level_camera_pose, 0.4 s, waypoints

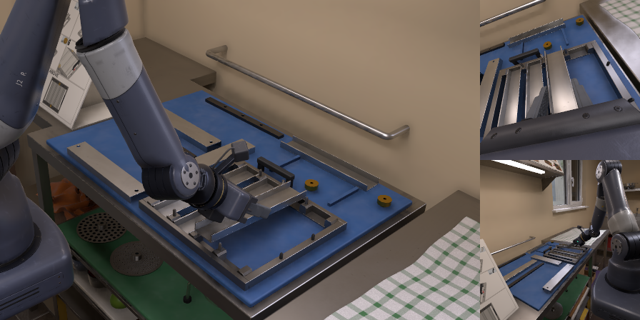R 56 627 895, 60 59 55, 68 0 -74, 43. Base. Camera 694, 3 51 86, 100 -5 0
R514657474560559555568500426043 B500500500

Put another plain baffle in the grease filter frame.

R514658474559560554568499426032
